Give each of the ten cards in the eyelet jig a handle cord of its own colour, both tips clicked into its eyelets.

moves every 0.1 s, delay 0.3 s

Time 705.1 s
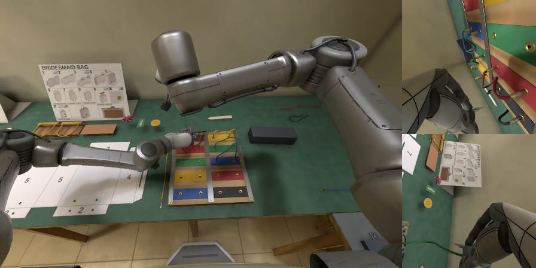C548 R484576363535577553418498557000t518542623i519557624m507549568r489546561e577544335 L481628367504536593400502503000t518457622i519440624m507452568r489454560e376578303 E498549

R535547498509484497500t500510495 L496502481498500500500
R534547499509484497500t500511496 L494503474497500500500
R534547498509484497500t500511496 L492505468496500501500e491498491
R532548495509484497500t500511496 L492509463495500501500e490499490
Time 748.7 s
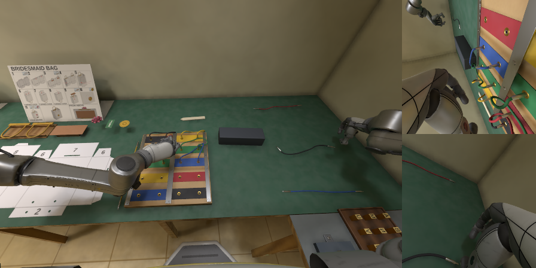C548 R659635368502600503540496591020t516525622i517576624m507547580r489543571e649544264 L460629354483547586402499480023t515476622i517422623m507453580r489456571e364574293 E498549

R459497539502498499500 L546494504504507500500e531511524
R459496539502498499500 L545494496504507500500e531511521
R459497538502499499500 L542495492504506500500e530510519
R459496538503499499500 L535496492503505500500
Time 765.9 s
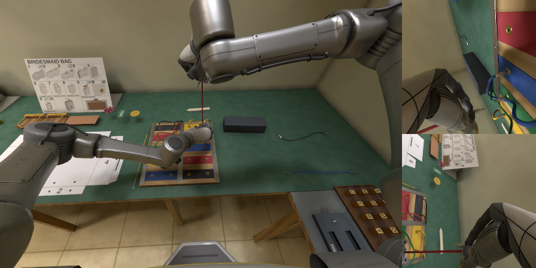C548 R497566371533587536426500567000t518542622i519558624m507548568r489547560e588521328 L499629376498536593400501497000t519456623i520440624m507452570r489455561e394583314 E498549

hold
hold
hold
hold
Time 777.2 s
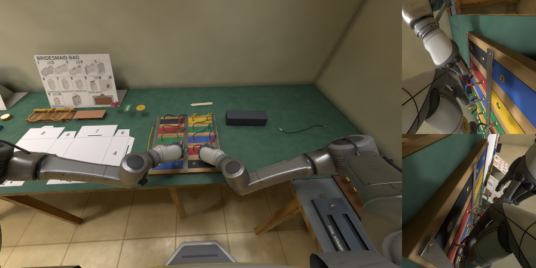C548 R509644357518548586402500520000t518542622i519558625m507548568r489547560e607592310 L470635353497548588400500497020t516474622i517424624m507452580r489456571e368577295 E498549

hold
hold
R501500500t503515493i503486491
R501501500t504518491i504483489
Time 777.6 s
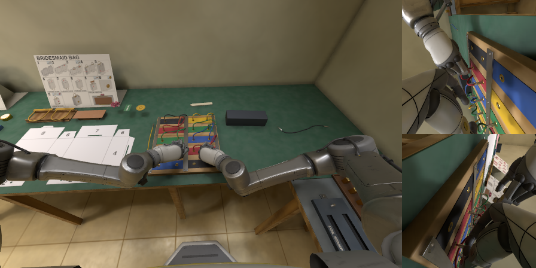C548 R509644356518548586402500520000t518542622i519558625m507548568r489547560e607592310 L470635353497548588400500497020t516474622i517424624m507452580r489456571e368577295 E498549

R501503500i504482489
R501504500
R501504500
hold
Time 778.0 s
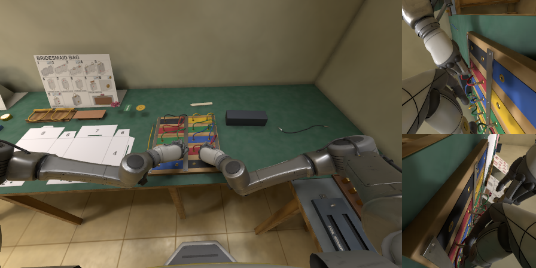C548 R509645357518548586402500520000t518542622i519558624m507548568r489547560e607592310 L470635353497548588400500497020t516474622i517424624m507452580r489456571e368577295 E498549

hold
hold
Rt505526486i506476483
Rt505529483i506473480
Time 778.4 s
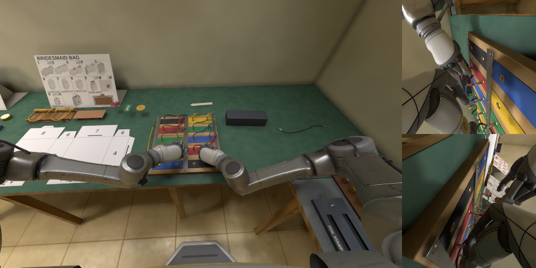C548 R509645357518548586402500520000t518542622i519558624m507548568r489547560e607593310 L470636354497548588400500497020t516474622i517424624m507452580r489456571e368577295 E498549

R502503499t505529483
R502505499t505529483
R502507500t505529483e498500501
R501507500t505529482i506473480
R501506499
R501507499
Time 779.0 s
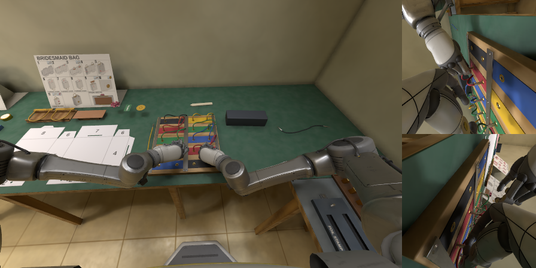C548 R509646357518548586402500520000t518543623i520558624m507548568r489547560e607593310 L470636354497548588400500497020t516474622i517424624m507452580r489456571e368577295 E498549

R501508500t504529483i507472478
Rt504529483i507473479
Rt504529483
Rt504529483
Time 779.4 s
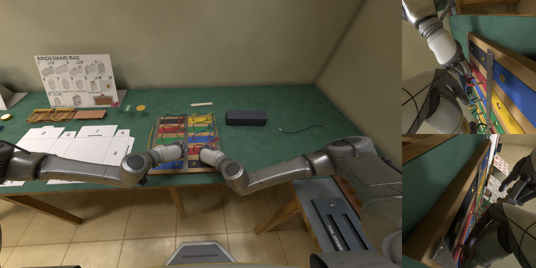C548 R509647357518547586402500520000t518542623i519557624m507548568r489547560e606593310 L470636354497548588400500497020t516474622i517424624m507452580r489456571e368577296 E498549

Rt504529483
R502506499t504529483
Rt503523488i505479485 L500499500
R502505499t501508497i502492496 L497498501497497498500
R502503499t500499500i500501500 L493497503494494496500
R501501499 L490496504491491494500
R501497497t500498500 L488495504490490493500
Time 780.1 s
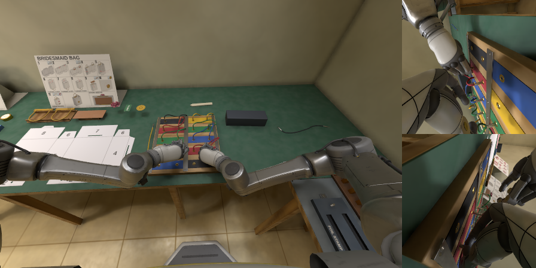C548 R509647357518548586402500520000t518542623i519557624m507548568r489547560e606593310 L470636354497548587400500497020t516474622i517424624m507452580r489456571e368577295 E498549

R499490490t500498500i500501500 L486495504489489492500
R497482484t499496500i499503500 L486496505488488492500
R496470486t499494500i499507500m500499503r500499503e499489507 L485495505488488493500
R494463494501499500500t499491500i499510500m500499507r500499506e499481512 L486495505488488493500
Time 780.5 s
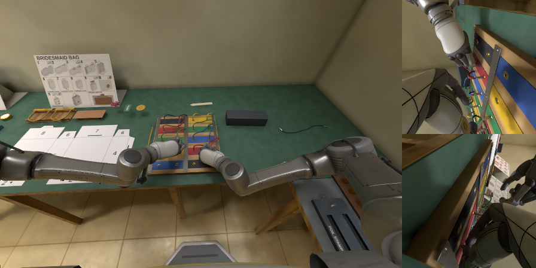C548 R509647356518548586402500520000t518541622i519559624m507548568r489547560e607593309 L466635355492559581401507485020t516474622i517424624m507452580r489456571e366575294 E498549

R485466506502494500500t499490500i499511500r500499506 L486496506488488492500
R475475515504489500500t498489500i498511500m500500507r500499506 L485496506488488492500
R468483521505485500500t499492500i499509500m500500506r500498505 L485496506488488492500
R466489522505484500500 L485496505488488492500
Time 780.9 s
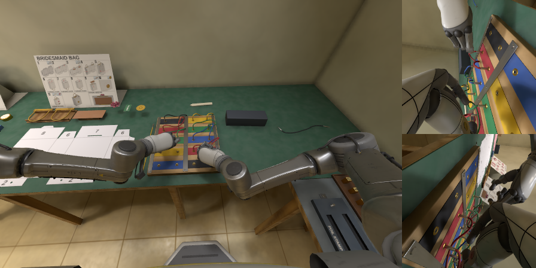C548 R507636352517548586402500519005t517535622i518566624m507547571r489546563e607589312 L459634357487573567406513467020t516474622i517424624m507452580r489456571e363570293 E498549

R466491521505484500500r500499502e486487514 L485496505488488492500e496484500
R469492520504485501500m500500501e486489513 L485495503488488493500
R475493517503487501500 L485495496488488493500
R481495512502490500500 L485496486488488492500
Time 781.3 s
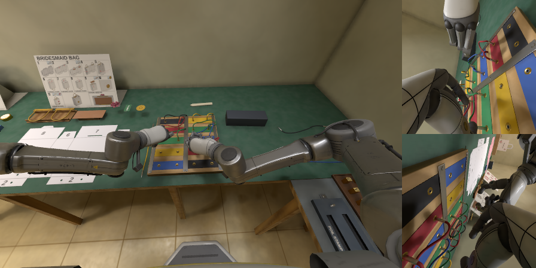C548 R492628361498542591400500498022t515524622i517578624m507547579r489543570e601581319 L452633359486587548417517447020t516474622i517424624m507452580r489456571e361564291 E498549

R490497506 L486496475488488492500
R496498501501498500500 L486497465488488493500
R500499499 L484501458488488493500
L483507456488489492500
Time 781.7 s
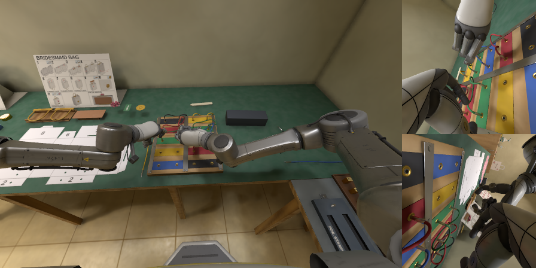C548 R482625367484538591401500483023t515524622i517578624m507547580r489543571e597579322 L446632357489594532428515432020t516474622i517424624m507452580r489456571e358559288 E498549

L480517463489490493500e487496473
L479525472491492495500
L482527482493494497500
L487523489495496498500
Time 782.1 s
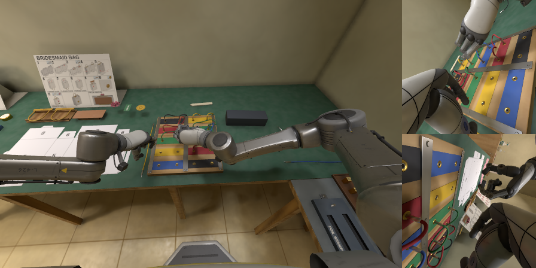C548 R481625368483538591402501481023t515524622i517578624m507547580r489543571e597579323 L439634338498599512444509418020t516474622i517424624m507452580r489456571e350556274 E498549

L493513495498498499500
hold
hold
hold
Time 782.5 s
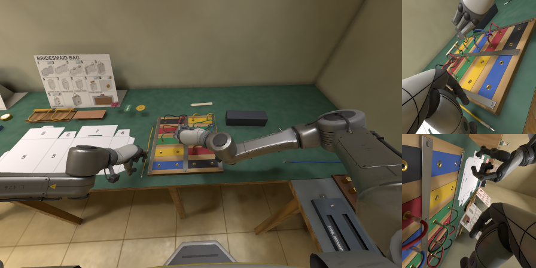C548 R481626368483538591402501481023t515524622i517578624m507547580r489543571e597579323 L433644331502600503451504413020t516474622i517424624m507452580r489456571e349558269 E498549

L501499499
hold
L501499499
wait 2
L502505499500499500500t500497500i500504500
L503512499t501495500i500505500
L502517498500499500500i501505500
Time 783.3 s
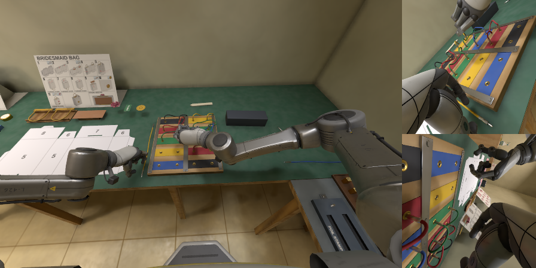C548 R481626368483538591402500481023t515524622i517578624m507547580r489543571e597579323 L432645331502600503451504413020t516474622i517424624m507452580r489456571e348558268 E498549

L502517498500499500500t501495500i501505500
L501515498t501495500i501505500
L502512498500499500500i500505500
L501509499t501495500i500505500
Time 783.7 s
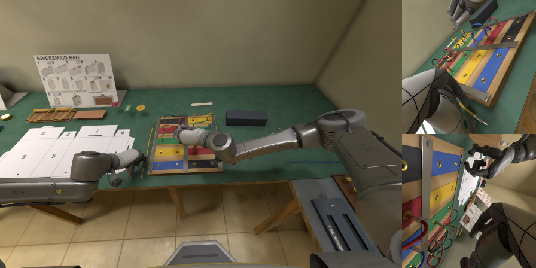C548 R481626368483538591402500481023t515524622i517578624m507547580r489543571e597579322 L432650331502600503452503412013t516470622i518429624m507452580r489456571e349563269 E498549

L501506499t500496500i500505500
Lt501496500i501505500
Lt501496500i500499500
Lt501496500
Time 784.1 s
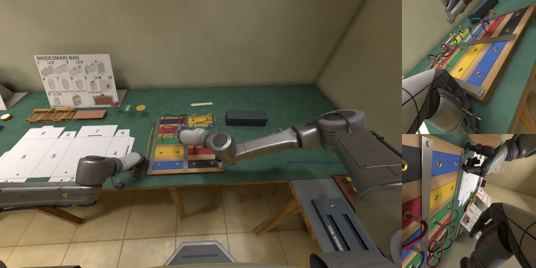C548 R481626368483538591402500481023t515524622i517578624m507547580r489543571e597579323 L433655331502600503453503412004t517464622i519435624m507453580r489456571e350567269 E498549

Lt501496500
R501499499 L501501499t501496501
Lt501496501
Lt499500500i500500501
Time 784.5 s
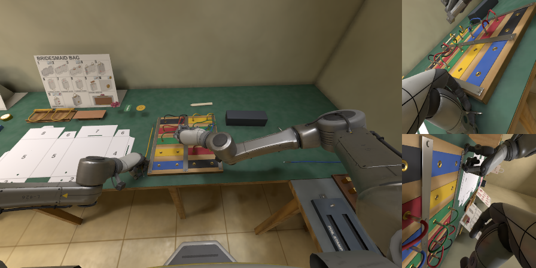C548 R481626368483538591402500481023t515524622i517578624m507547580r489543571e597579323 L433655331502600503453503412000t518460622i519437623m507452580r489456571e350568269 E498549

Lt500497499i500504499m500501499r500500499
Lt500498498m500500497r500500497
Lt500496499i500504499m500500496
Lt500497499r500500497
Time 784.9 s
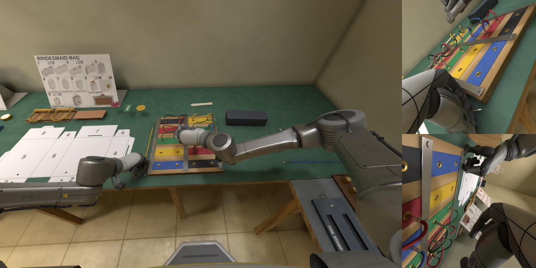C548 R481626368483538591402500481023t515524622i517578624m507547580r489543571e597579323 L433655331502600503453503412000t518457622i519436623m507452580r489456571e350568269 E498549

Lm500500497r500499497
hold
Li501503499
hold
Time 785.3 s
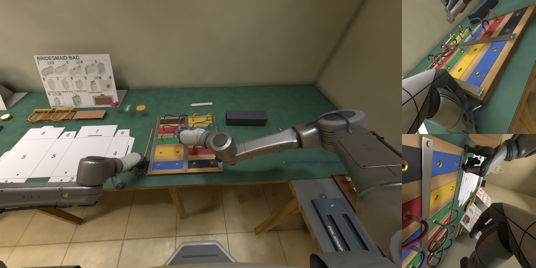C548 R481626368483538591402500481023t515524622i517578624m507547580r489543571e597579323 L433655331502600503453504412000t519455621i519438623m507453575r489456567e350568269 E498549

hold
hold
hold
hold
L500493499
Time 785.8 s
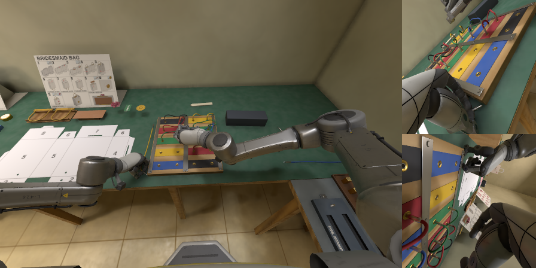C548 R481626368483538591402500481023t515524622i517578624m507547580r489543571e597579323 L433655331502600503453504412000t519455621i520438623m507453574r489455565e350568269 E498549

L500485499
L501477501t500497499i500504499
L502472503501501501500t500496499m500500499r500500499e499477507
L503468508t500495498i500505498m500500498r500500498e499475508
L502466515501502502500t501493497i501506497m500500497r500499498e502476511
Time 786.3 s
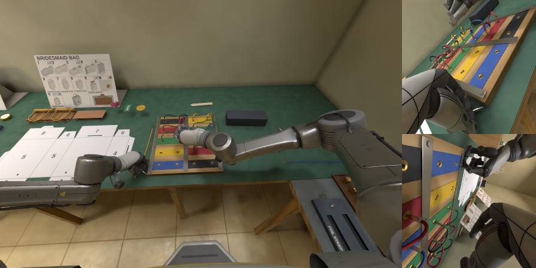C548 R482626368483538591402500481023t515524622i517578624m507547580r489543571e597579322 L433652331502600503453503412000t519455621i520438623m507453574r489455565e350566269 E498549

L503464523501503502500t500492497i501507497r500499498e505475516
L504463530502504502500t501492497i502508497m500499498r500499498e506473518
L505461534502504503500t501491496i502508496m500499498r500499498
L505458535503504503500t501491496m500499498
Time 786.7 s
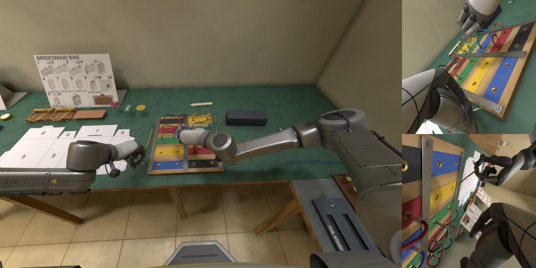C548 R482625368483538591402500481023t515524622i517578624m507547580r489543571e597579323 L433639336500600504451504413000t519455622i519439623m507453571r489455563e349556271 E498549

L506454531503505504500t501491496i501508496m500500498r500500499
L506451526504505504500
L507447518504506504500
L507445511504506504500e508464504
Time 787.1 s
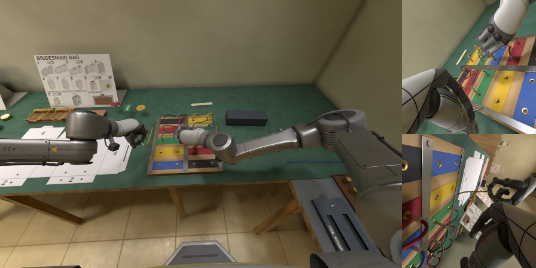C548 R481625368483538591402500481023t515524622i517578624m507547580r489543571e597579322 L435620352496600508445504417000t519455622i520439623m507451569r489454561e353541280 E498549

L508443504504506505500
L509443499504506505500
L513444498504507505500
L517447499504508505500
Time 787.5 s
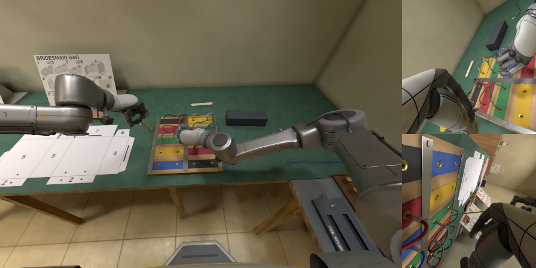C548 R481625368483537591402500481023t515524622i517578624m507547580r489543571e597579322 L437597358491599514438506422000t519455622i520439623m507452568r489454561e356527281 E498549

L526451504504509506500
L534458509505510507500e523476524
L541469515505510507500e529481533
L544480519505509506500e531488537
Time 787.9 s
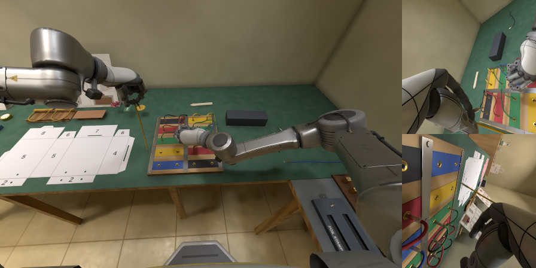C548 R482625368483537591402501481023t515524622i517578624m507547580r489543571e597579323 L444575359486597521429505430000t519455622i520439623m507452568r489454561e359516282 E498549

L543490519505508505500e533494538
L539496518505507505500
L534499515504506504500
L530499513504506503500
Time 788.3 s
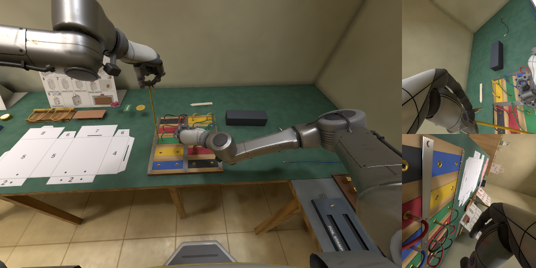C548 R481625368483538591402500481023t515524622i517578624m507547580r489543571e597579322 L461566366480593530420502441000t519455622i520439623m507452568r489454561e371509295 E498549

L525499511503505503500
L521499510503504502500
L516499507502503501500
L512500504502502501500
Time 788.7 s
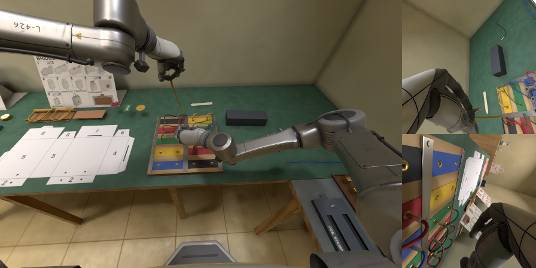C548 R481625368483538591402500481023t515524622i517578624m507547580r489543571e597579322 L473566373478591536415500447000t519455622i520439623m507452568r489454561e382509306 E498549

L506499502
hold
hold
hold
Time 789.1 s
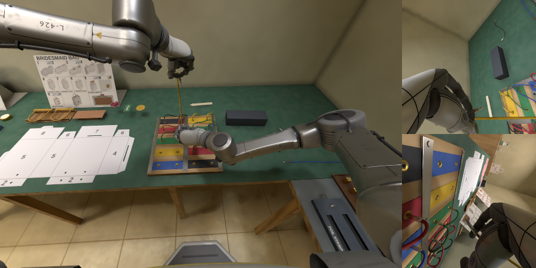C548 R481625368483538591402500481023t515524622i517578624m507547580r489543571e597579322 L479566376477589539413500450000t519455622i520439623m507452568r489454561e387509309 E498549

hold
hold
hold
L499499498
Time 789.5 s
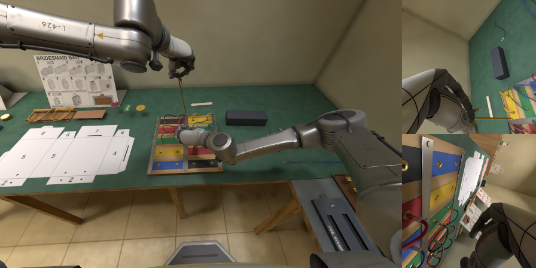C548 R481625368483538591402500481023t515524622i517578624m507547580r489543571e597579322 L478566376478589539413500450000t519455622i520439623m507452568r489454561e387509309 E498549

hold
hold
hold
hold
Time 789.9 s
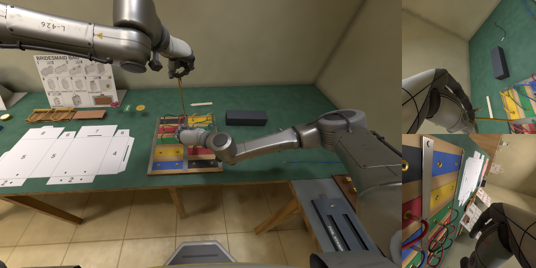C548 R481625368483538591402500481023t515524622i517578624m507547580r489543571e597579322 L478566375478589539413500450000t519455622i520439623m507452568r489454561e386509309 E498549

hold
hold
hold
hold
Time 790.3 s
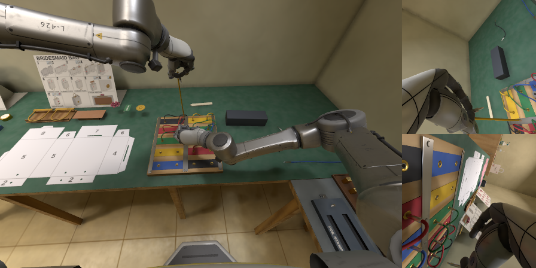C548 R481625368483538591402500481023t515524622i517578624m507547580r489543571e597579322 L478566375478589539413500450000t519455622i520439623m507452568r489454561e386509309 E498549

hold
hold
hold
hold
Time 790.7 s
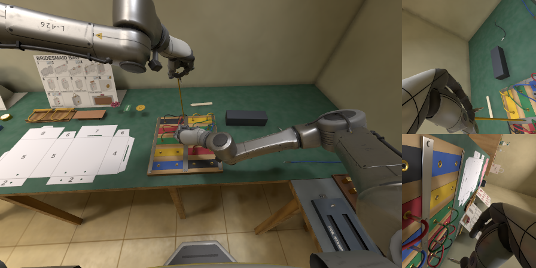C548 R481625368483538591402500481023t515524622i517578624m507547580r489543571e597579322 L478566375478589539413500450000t519455622i520439623m507452568r489454561e386509309 E498549

hold
hold
hold
hold
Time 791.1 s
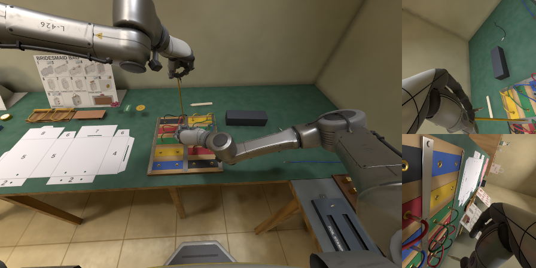C548 R481625368483538591402500481023t515524622i517578624m507547580r489543571e597579322 L478566375478589539413500450000t519455622i520439623m507452568r489454561e386509309 E498549

hold
hold
hold
hold
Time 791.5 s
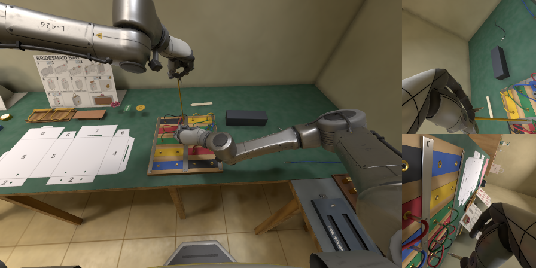C548 R481625368483538591402500481023t515524622i517578624m507547580r489543571e597579322 L478566375478589539413500450000t519455622i520439623m507452568r489454561e386509309 E498549

hold
hold
hold
hold
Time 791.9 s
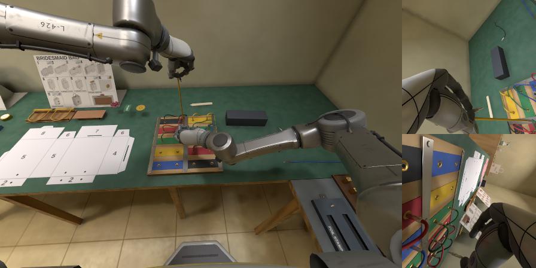C548 R481625368483538591402500481023t515524622i517578624m507547580r489543571e597579322 L478566375478589539413500450000t519455622i520439623m507452568r489454561e386509309 E498549

hold
hold
hold
hold
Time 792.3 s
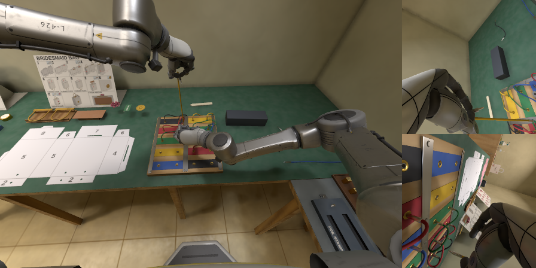C548 R481625368483538591402500481023t515524622i517578624m507547580r489543571e597579322 L478566375478589539413500450000t519455622i520439623m507452568r489454561e386509309 E498549

hold
hold
R496503507499500501500t501504500i500496500
R493506516498500502500t501505500i500495500
R491506521498500502500t501505500i500495500
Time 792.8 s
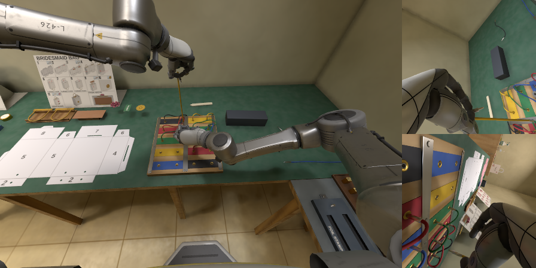C548 R481625368483538591402500481023t515524622i517578624m507547580r489543571e597579322 L478566375478589539413500450000t519455622i520439623m507452568r489454561e386509309 E498549

R492504522t501505500i501495500
R494502519499499501500t501505500i501495500
R496501515t501505500i501495500
R499500509t501505500i500495500
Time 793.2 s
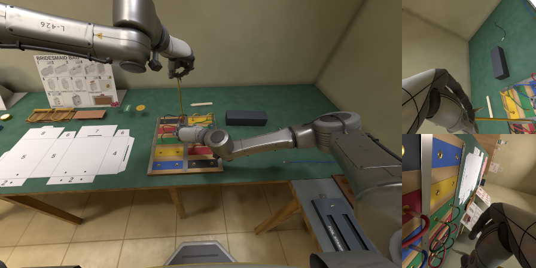C548 R478628375482539590402498481015t516529622i517573624m507547580r489543571e593582323 L478566376478589539413500450000t519455622i520439623m507452568r489454561e386509309 E498549

R500499504t501505500i500495500
Rt501505500i501495500
Rt501505500i501495500
Rt501505500i501495500
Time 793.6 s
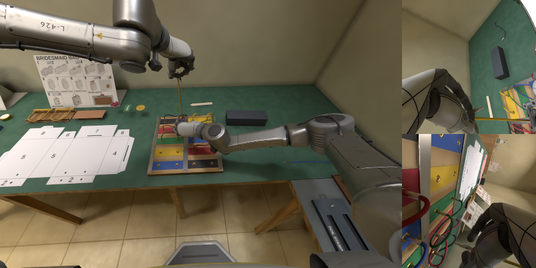C548 R477629380481540590402497481007t517534622i518568624m507547580r489543571e592583323 L478566375478589539413500450000t519455622i520439623m507452568r489454561e386509309 E498549

Rt501505500i500495500
Rt501505500i500495500
Ri500495499
Rt500503499i500496498
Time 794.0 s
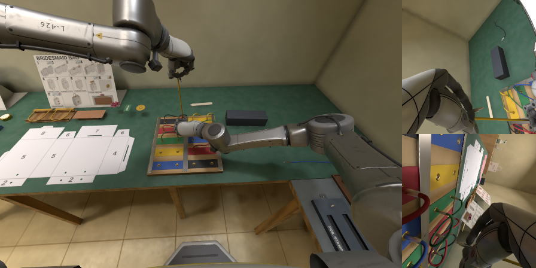C548 R477629381481540590402497481000t518540622i519562624m507547580r489543571e592583323 L478566375478589539413500450000t519455622i520439623m507452568r489454561e386509309 E498549

Rt501507497i502493496m500500497r500500497
Rt501510495i502491494
Rt501510495m500500496r500500497 Lt503491496r500499499
Rt501511495i501490495m500500497r500500497 Lt503491496
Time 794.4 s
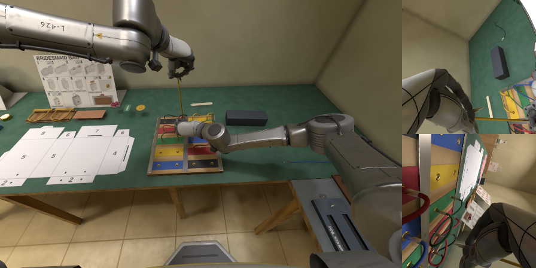C548 R477629381481540590402497481000t518543623i519559624m507547580r489543571e592583323 L478566375478589539413500450000t519455622i520439623m507452568r489454561e386509309 E498549

Rt501511495m500500497r500500497 Lt503491496
Rt501511495m500500497r500500497 L499501499t503491496
Rt501511495m500500497r500501497 L494507498502501501500t503491496
L487514498504502502500t503491496
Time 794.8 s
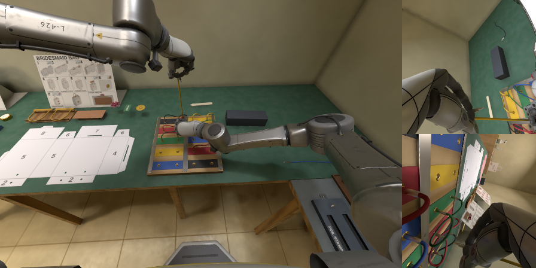C548 R477629381481540590402497481000t518543623i519558624m507547576r489543567e592583323 L478566375478589539413500450000t519455622i520439623m507452568r489453560e386509309 E498549

Rt501511495m500500497r500501497 L479522497506502503500t503491496e484517495
L473529497507502503500t503491496e479522492
Rt501511495m500500497r500501498 L468535497508502504500t503491496
R499499498 L465539497509502505500t504491496
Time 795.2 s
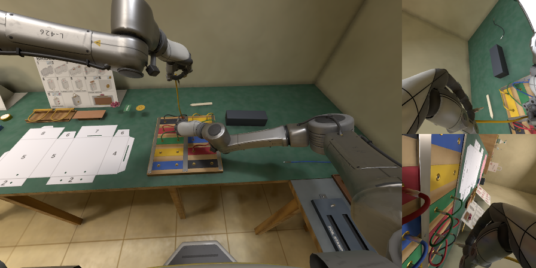C548 R477629381481540590402497481000t518543623i519558624m507547572r489544563e592583323 L476569375477588541413500451000t519455622i520439623m507452568r489453560e384512309 E498549

R498500494500500499500t501511495m500501498r500502499e496496503 L464540496510503505500t504491496
R496501488499500499500e495495504 L464540496511503505500t504491496
R494502482e494497504 L464540496511503505500t504491496
R492503478498500499500e492499504 L464540497510503505500t504491496
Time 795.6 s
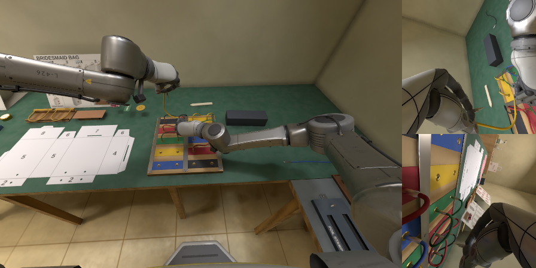C548 R477628381481540590402497481000t518543623i519558624m507547569r489545561e592583323 L463582375473581552411501454000t519455622i520439623m507452568r489453560e374523304 E498549

R490504474498501498500 L464540498510502505500t504491496
R489505470498501498500 L465540497510503505500t504491496
R490509469497500498500 L466541494510503505500t504491496
R492513471497500498500 L471542490511503505500t504491496e487538476
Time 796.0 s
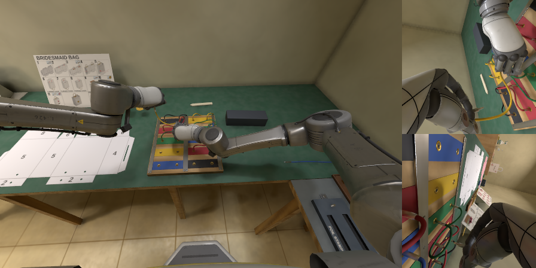C548 R475630374481542589402498481000t518543623i519558624m507548568r489547560e590581325 L447599375471571565409501458000t519455622i520439623m507452568r489453560e363539296 E498549

R496516476497500499500 L480542483510502505500t504491496
R499517482t501511495 L490539478508502504500t504491496
R501515488498500500500t501511495e497509497 L497530479506502503500t504491496
R501513491t501512495 L500521482505501502500t504491496
